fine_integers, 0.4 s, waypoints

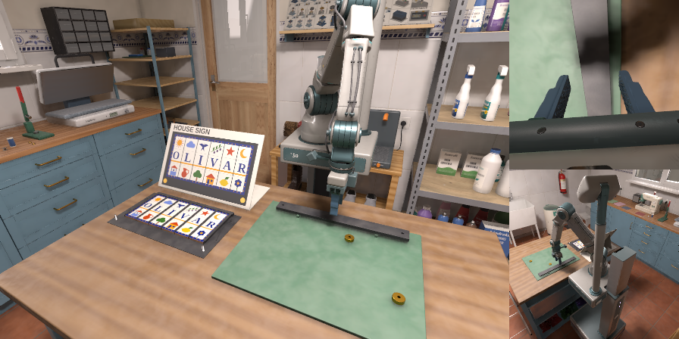R 431 156 70, 0 0 -100, -100 2 0, 57. Base. Camera 1161 257 531, -80 -41 -43, -44 90 -3
43150,15557,7046,-22040,22386,-101,5681,0,0,0

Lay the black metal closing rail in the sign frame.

42961,16188,3411,-22042,22375,-37,5681,0,0,-4
